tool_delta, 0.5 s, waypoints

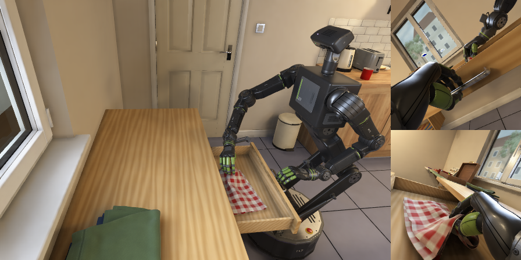R 232 810 974, 9 75 -65, -33 -60 -73, 0, tips 12 46 121, 23 54 125, 3 59 126, -13 50 122, -28 51 109. L 483 846 968, -76 64 -11, 63 77 9, 6, tips 16 -37 123, 28 -57 124, 4 -58 123, -13 -59 122, -28 -58 109. Base. Camera 1574, 3 51 86, 100 -5 0

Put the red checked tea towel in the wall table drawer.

R485479502499501491500t508531481i496479490m502486494r500499500l500500500 L500501499500500500494t503470486i493518492m501510495r501504499l500500500 B500500500
